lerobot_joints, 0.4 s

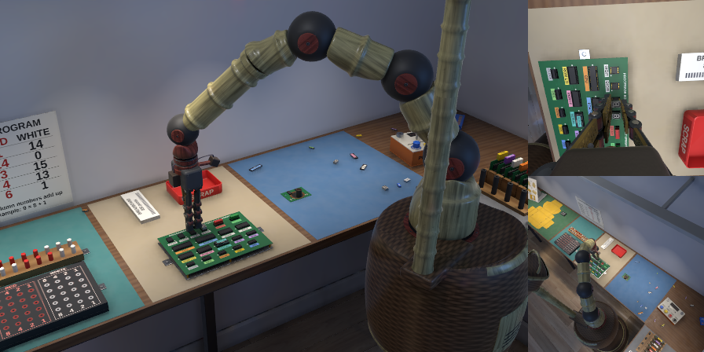R joints -30 32 28 74 0 46 -45, 605 334 59, 0 0 -100, 96 -26 0, 18. Torso joints 248. Base. Camera -520 1213 990, 60 -63 -49, -73 -69 -1
{"j1.pos": -30.1, "j2.pos": 31.9, "j3.pos": 27.6, "j4.pos": 74.4, "j5.pos": 0.0, "j6.pos": 45.9, "j7.pos": -44.5, "grip.pos": 13, "t1.pos": 248.4, "forward.pos": 0.0, "left.pos": 0.0, "turn_left.pos": 0.0}

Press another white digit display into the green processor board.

{"j1.pos": -30.1, "j2.pos": 32.4, "j3.pos": 27.9, "j4.pos": 74.3, "j5.pos": 0.0, "j6.pos": 45.2, "j7.pos": -44.6, "grip.pos": 0, "t1.pos": 248.4, "forward.pos": 0.0, "left.pos": 0.0, "turn_left.pos": 0.0}
